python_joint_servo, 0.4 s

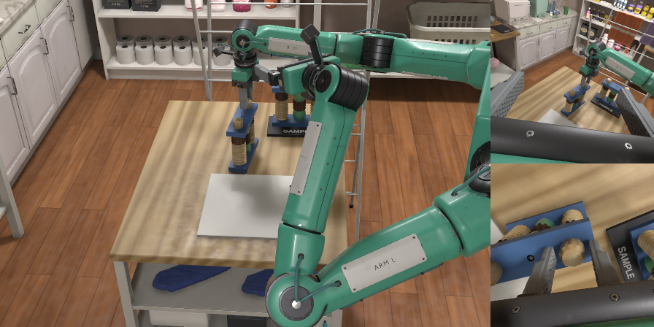R joints 76 25 -60 44 -116 96 12, 800 -329 162, 1 1 -100, 5 -100 0, 40. L joints 64 36 -23 134 -121 77 33, 525 105 535, 71 -67 -21, -68 -73 2, 110. Torso joints 721. Base. Camera 136 1229 1135, 32 -75 -58, -93 -38 -3
right.servo_j([1.322, 0.438, -1.048, 0.776, -2.025, 1.673, 0.204])
right.gripper.move(0.040)
left.servo_j([1.112, 0.621, -0.410, 2.338, -2.111, 1.343, 0.567])
left.gripper.move(0.110)
torso.move(0.721)
base.move(0.000, 0.000, 0.000)

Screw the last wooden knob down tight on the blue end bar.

right.servo_j([1.328, 0.445, -1.046, 0.790, -2.022, 1.685, 0.213])
right.gripper.move(0.050)
left.servo_j([1.111, 0.621, -0.409, 2.341, -2.111, 1.343, 0.569])
